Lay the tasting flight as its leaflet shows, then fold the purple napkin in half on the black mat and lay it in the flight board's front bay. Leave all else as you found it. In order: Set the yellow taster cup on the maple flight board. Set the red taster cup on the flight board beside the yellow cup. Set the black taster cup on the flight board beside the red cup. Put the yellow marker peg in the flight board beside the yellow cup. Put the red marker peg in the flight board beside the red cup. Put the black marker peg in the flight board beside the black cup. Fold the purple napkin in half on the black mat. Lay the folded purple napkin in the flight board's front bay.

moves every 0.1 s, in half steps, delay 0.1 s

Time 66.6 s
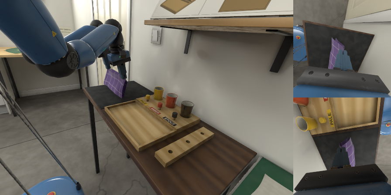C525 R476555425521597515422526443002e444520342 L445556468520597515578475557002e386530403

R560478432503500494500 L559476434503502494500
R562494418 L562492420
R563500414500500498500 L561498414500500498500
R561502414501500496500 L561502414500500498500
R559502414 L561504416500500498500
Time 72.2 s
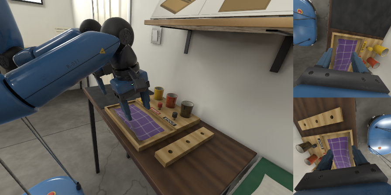C525 R498560347524596517422529444060e426533290 L467560390523596517577472557060e379533383

done
